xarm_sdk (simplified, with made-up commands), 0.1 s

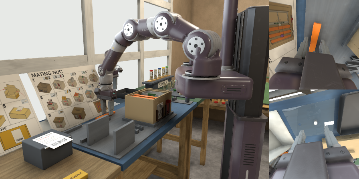R 577 -356 90, 0 0 -100, -34 -94 0, 60. L 503 -49 29, 0 -1 -100, -93 36 0, 38. Base. Camera 142 950 379, 20 -96 -21, -98 -21 -1
right.set_servo_cartesian([577.2, -356.4, 89.8, -179.9, 0.0, -20.2])
right.set_gripper_position(545)
left.set_servo_cartesian([502.9, -49.0, 29.1, 179.9, -0.4, -111.2])
left.set_gripper_position(344)
base.move(0.0, 0.0, 0.0)

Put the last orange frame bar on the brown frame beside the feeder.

left.set_servo_cartesian([502.3, -49.1, 24.5, 180.0, -0.5, -111.2])
